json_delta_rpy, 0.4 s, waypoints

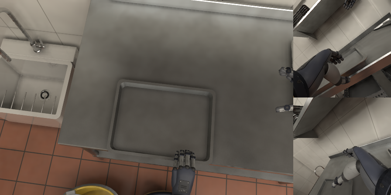R 588 -218 1185, 11 95 -30, 99 -9 10, 96, tips 15 -12 123, 21 106 124, 4 106 125, -13 107 122, -28 104 102. L 381 -5 902, 66 -3 -75, -75 4 -66, 59, tips 15 -7 125, 21 -82 126, 4 -79 126, -13 -83 122, -29 -84 110. Camera 274 135 1916, 31 4 -95, 13 -99 0

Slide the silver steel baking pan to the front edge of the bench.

{"right": {"position": {"x": -0.3, "y": 0.2, "z": 0.2}}, "left": {"position": {"x": -16.5, "y": 0.5, "z": 64.3}, "rotation": {"roll": -0.3, "pitch": -1.1, "yaw": 0.0}, "grip": 1.00, "thumb": {"thumb_x": 0.0, "thumb_y": 18.6, "thumb_z": -1.5}, "index": {"index_x": 0.0, "index_y": -22.4, "index_z": -1.5}, "middle": {"middle_x": 0.0, "middle_y": -26.9, "middle_z": -0.6}, "ring": {"ring_x": 0.0, "ring_y": -23.6, "ring_z": -0.6}, "little": {"little_x": 0.0, "little_y": -19.4, "little_z": -7.5}}}
